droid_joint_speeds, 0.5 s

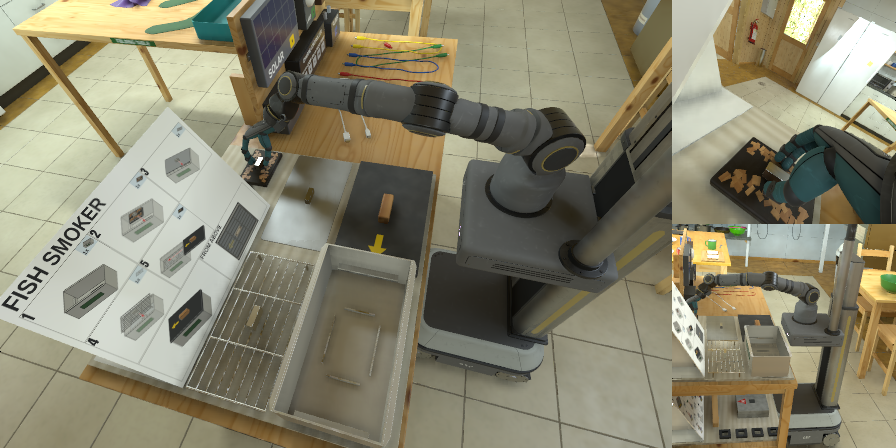R joints -21 66 -53 54 84 53 -30, 703 58 42, -1 34 -94, 100 1 -1, 26, tips 13 20 105, 20 59 106, 5 59 105. Torso joints 447. Base. Camera 297 622 655, 20 -55 -81, -96 -27 -6

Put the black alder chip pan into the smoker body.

[0.00, -0.01, 0.01, 0.03, 0.02, -0.01, -0.03, 0.82, -0.001, 0.011, -0.002, 0.000, -0.011, -0.001, 0.000, -0.010, -0.001, 0.000, 0.000, 0.000, 0.000]
